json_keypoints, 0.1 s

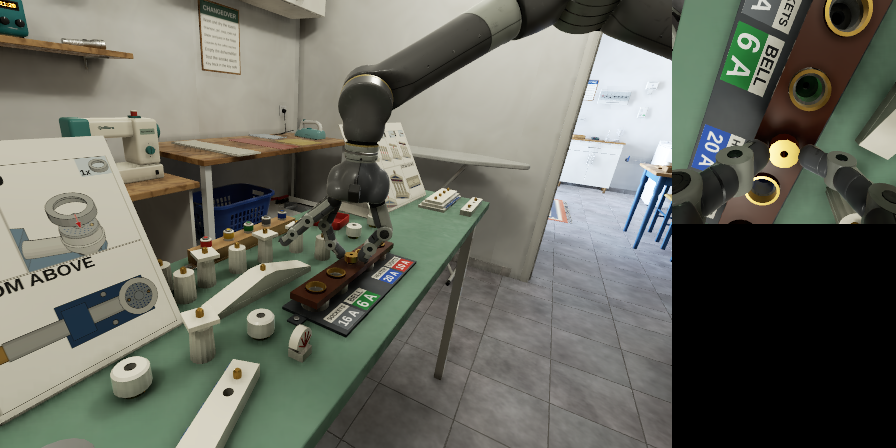R 608 390 65, 0 1 -100, 81 59 1, 23, tips 0 -24 176, 30 126 156, 0 22 177, -30 127 155. Base. Camera 189 841 340, 68 -65 -34, -67 -74 7
{"arm": {"points": [607.3, 389.5, 184.6, 590.3, 377.3, 64.5, 625.0, 402.9, 64.8], "thumb": [0.0, -24.2, 175.9], "index": [30.3, 126.0, 155.6], "middle": [0.0, 22.3, 176.9], "ring": [-30.3, 127.0, 154.8]}, "base": [0.0, 0.0, 0.000]}

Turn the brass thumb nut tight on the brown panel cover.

{"arm": {"points": [607.4, 388.9, 184.5, 588.6, 374.4, 64.4, 626.8, 404.6, 64.7], "thumb": [0.0, -27.2, 175.9], "index": [30.3, 125.5, 156.2], "middle": [0.0, 26.3, 176.9], "ring": [-30.3, 127.7, 154.1]}, "base": [-0.1, 0.0, 0.000]}
